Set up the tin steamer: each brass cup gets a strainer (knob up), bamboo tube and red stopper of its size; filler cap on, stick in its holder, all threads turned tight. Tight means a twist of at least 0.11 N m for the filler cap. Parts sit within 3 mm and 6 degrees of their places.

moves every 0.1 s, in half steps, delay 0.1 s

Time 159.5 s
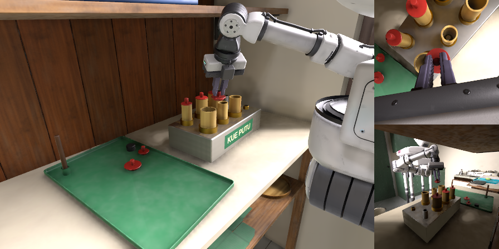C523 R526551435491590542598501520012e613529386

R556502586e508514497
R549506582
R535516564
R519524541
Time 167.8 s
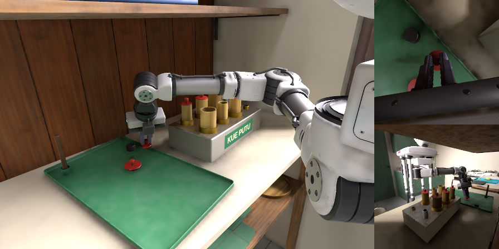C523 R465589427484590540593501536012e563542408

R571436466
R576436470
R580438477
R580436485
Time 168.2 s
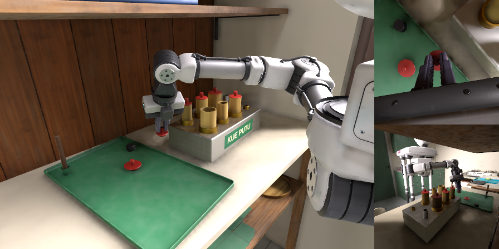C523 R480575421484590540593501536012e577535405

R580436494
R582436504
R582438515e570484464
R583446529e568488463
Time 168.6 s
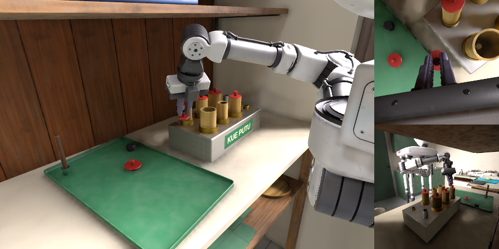C523 R498561420484590540593501536012e593531399

R582454539
R580466552
R576480562e549516472
R568492568501500499500e539516476
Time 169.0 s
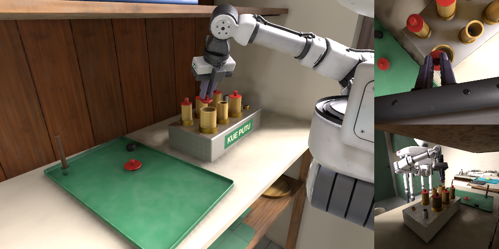C523 R516552430484590540593501536012e607531391

R559502565e525518485
R539516549e520522491
R522522529e514518494
R509516514
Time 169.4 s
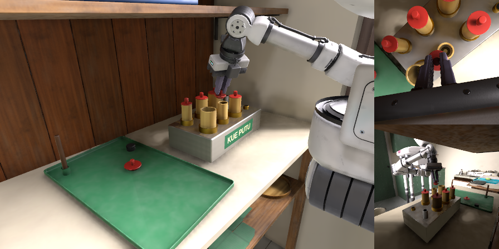C523 R527554442484590540593500536012e613535388

hold
hold
hold
R506502511
R512506522
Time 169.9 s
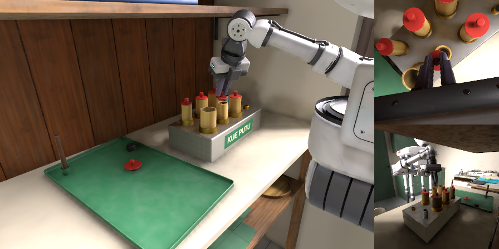C523 R527555443484590541593500536012e614536388

R509514517
R503518506
R500522500
R500524500
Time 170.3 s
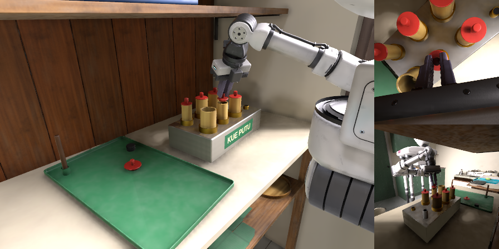C523 R529558446484590540593500536012e615539388

R500524500
R500520500
R500518500
R499516501
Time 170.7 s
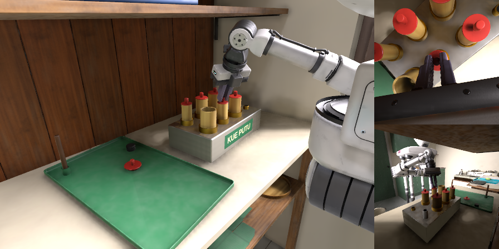C523 R529561446484589542593500536012e615541387

R499510501
R500506500
R500504500e501496499
Re501496499
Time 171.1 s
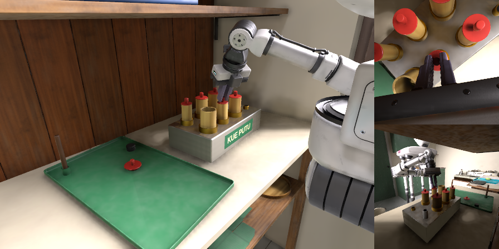C523 R529561446484590541593500536012e615541387

hold
hold
R500500500500500500500
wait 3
R500500500500500500520
hold
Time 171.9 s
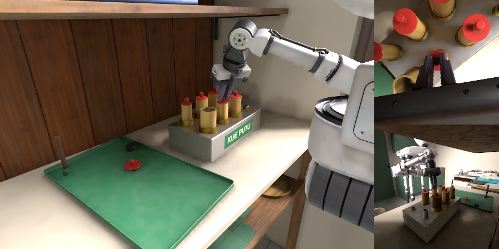C523 R529561446484590541593500536012e615541387

hold
hold
hold
hold
R499494499
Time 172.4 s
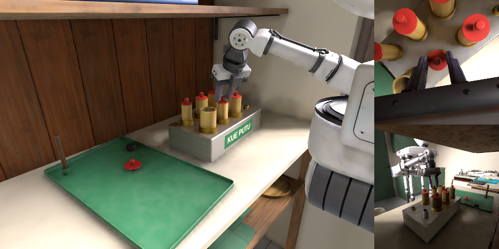C523 R529561446484590541593500536032e616541387

R497478497499500499500
R490466490
R475470474
R457482456500498500500
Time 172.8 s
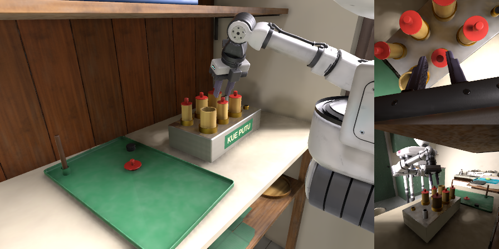C523 R527556444484590541593500536032e614538388

R438496441500496500500e475480515
R426506435500494500500e464480521
R419514434500492500500e455486526
R417522437499492501500e447490529
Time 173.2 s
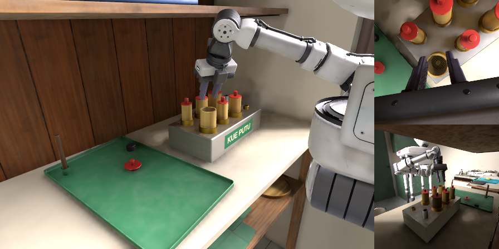C523 R513555431483590540592500539032e608534391

R414528443499494501500e440490531
R413530450500494500500e433492533
R410534455500492500500e427498533
R407536461500492500500e420500531
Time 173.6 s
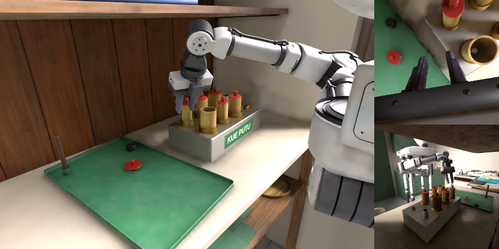C523 R494561419481590539590500544032e595531398

R407538467500492500500e416500527
R406540471500492500500e414502523
R405540475499494501500e411510520
R408542481500494503500e411512515
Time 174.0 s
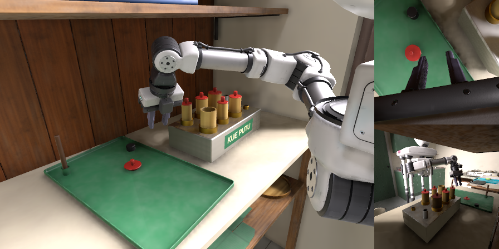C523 R474570412479590538587500549032e577531404

R413544486
R426542490500496500500
R452538495
R476530499
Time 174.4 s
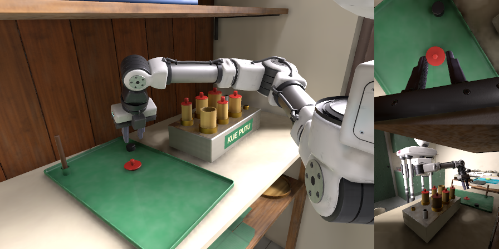C523 R456579409478590537586500552032e559535407

R492516500
hold
hold
R499536499
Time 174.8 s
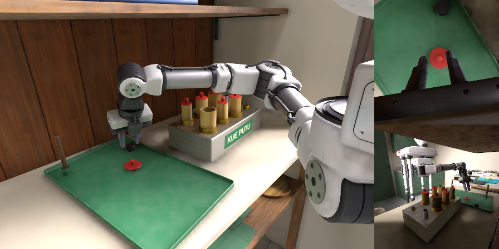C523 R455582409478590537586500552032e556537407

R499574499e506532506
R500580500
R500562500501500501500
R500534500
